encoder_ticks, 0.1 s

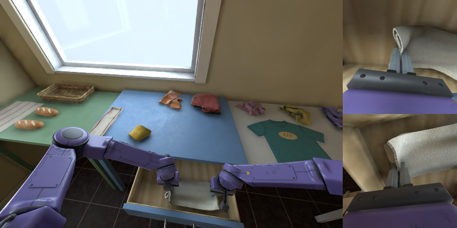R joints 105 42 40 122 65 53 -116, 371 -164 755, 0 9 -100, -1 100 9, 8. L joints 84 31 65 114 53 72 68, 370 52 755, 0 -9 -100, 1 -100 9, 8. Torso joints 728. Base. Head 9 41. Camera 133 13 1452, 74 11 -66, 15 -99 0
3244,2529,2501,3436,2783,2651,727,8,3004,2402,2783,3344,2651,2869,2823,8,728,0,0,2048,2146,2518

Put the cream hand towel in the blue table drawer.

3220,2504,2503,3403,2779,2644,733,8,2993,2385,2774,3311,2646,2864,2817,5,728,0,0,2048,2146,2518
